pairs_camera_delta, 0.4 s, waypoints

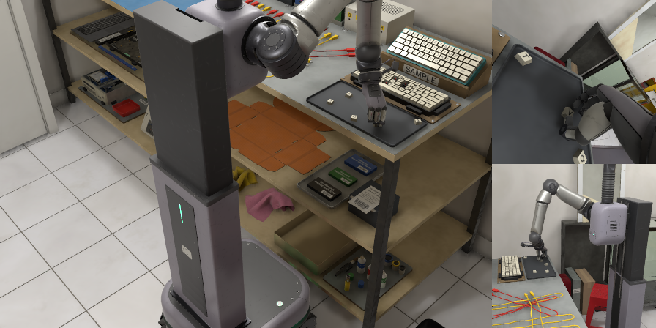R 366 -114 1665, 4 78 62, 11 61 -78, 11, tips 14 23 90, 14 56 91, 5 36 62, -8 34 56. Base. Camera 976, -4 -78 -62

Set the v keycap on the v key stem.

position x=+0 y=+5 z=+3 rotation rx=+0.1 ry=+0.0 rz=+0.0 grip=-8 thumb thumb_x=+0 thumb_y=+4 thumb_z=+0 index index_x=+0 index_y=-6 index_z=+0 middle middle_x=+0 middle_y=+0 middle_z=+0 ring ring_x=+0 ring_y=+0 ring_z=-1 | base forward=+0 left=+0 turn_left=+0.0
